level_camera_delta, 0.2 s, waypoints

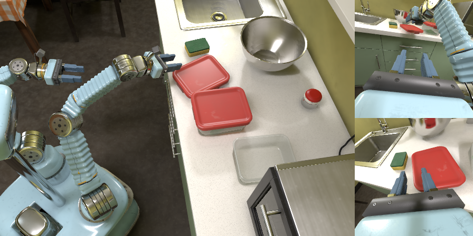R -5 932 819, 77 41 48, 51 5 -86, 40. L -378 971 789, 100 9 -2, -2 0 -100, 40. Camera 1927, 0 86 52, 100 -1 0

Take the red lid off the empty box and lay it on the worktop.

R469475469500500500500 L500499499500500500500
